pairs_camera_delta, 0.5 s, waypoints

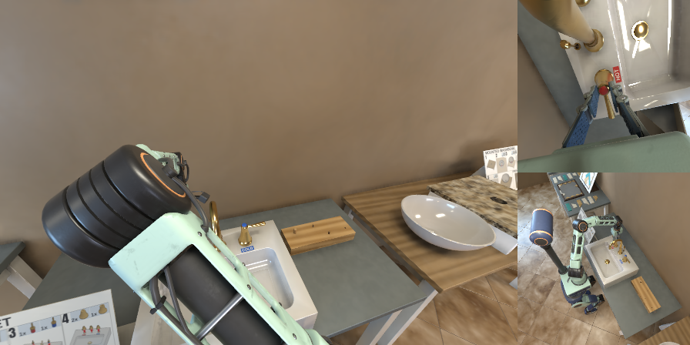R -250 219 664, -2 86 51, 28 50 -82, 25. Base. Camera 763, 0 -86 -51

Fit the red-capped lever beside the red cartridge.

position x=+0 y=+9 z=+6 grip=-25 | base forward=+0 left=+0 turn_left=+0.0
